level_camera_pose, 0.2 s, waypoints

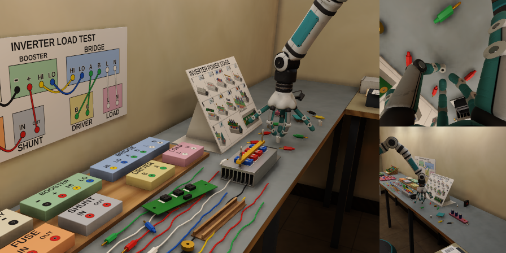R 349 479 1507, 0 100 0, -33 0 -95, 28, tips 0 -22 147, 113 -37 129, 13 17 146, -13 18 146, -112 -36 129. Base. Camera 523, 1 30 95, 100 -5 0
R587620627500600500467500405028t500500500i500500500m500500500r500500500l500500500 B500500500

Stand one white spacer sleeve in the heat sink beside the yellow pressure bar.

R587626627500600500468500405028t500499500
